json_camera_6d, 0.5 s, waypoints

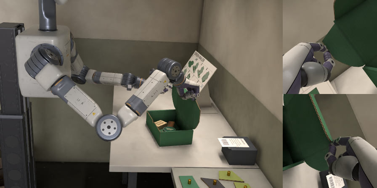R 198 44 1422, 19 93 32, 62 -37 69, 0, tips 33 78 94, 28 108 122, 5 40 64, -9 37 58, -22 38 55. L 131 9 1788, 69 72 9, -69 61 39, 0, tips 33 -78 95, 26 -109 121, 6 -40 64, -10 -38 59, -22 -38 55. Base. Camera 745, 5 -94 -35
{"right": {"position": [0.198, 0.044, 1.422], "rotation": [-0.761, -0.064, 0.646, 0.619, -0.369, 0.693], "gripper": 0.000, "thumb": [0.033, 0.078, 0.094], "index": [0.028, 0.108, 0.122], "middle": [0.005, 0.040, 0.064], "ring": [-0.009, 0.037, 0.058], "little": [-0.022, 0.038, 0.055]}, "left": {"position": [0.131, 0.009, 1.788], "rotation": [-0.226, 0.324, -0.919, -0.691, 0.612, 0.385], "gripper": 0.000, "thumb": [0.033, -0.078, 0.095], "index": [0.026, -0.109, 0.121], "middle": [0.006, -0.040, 0.064], "ring": [-0.010, -0.038, 0.059], "little": [-0.022, -0.038, 0.055]}, "base": [0.000, 0.000, 0.000]}

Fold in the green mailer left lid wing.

{"right": {"position": [0.198, 0.044, 1.422], "rotation": [-0.763, -0.063, 0.644, 0.617, -0.369, 0.695], "gripper": 0.000, "thumb": [0.033, 0.078, 0.095], "index": [0.029, 0.112, 0.121], "middle": [0.005, 0.040, 0.064], "ring": [-0.010, 0.037, 0.058], "little": [-0.022, 0.038, 0.055]}, "left": {"position": [0.105, 0.023, 1.742], "rotation": [-0.231, 0.326, -0.917, -0.689, 0.610, 0.391], "gripper": 0.000, "thumb": [0.033, -0.078, 0.095], "index": [0.030, -0.110, 0.121], "middle": [0.005, -0.040, 0.064], "ring": [-0.010, -0.038, 0.059], "little": [-0.022, -0.037, 0.056]}, "base": [0.000, 0.000, 0.000]}
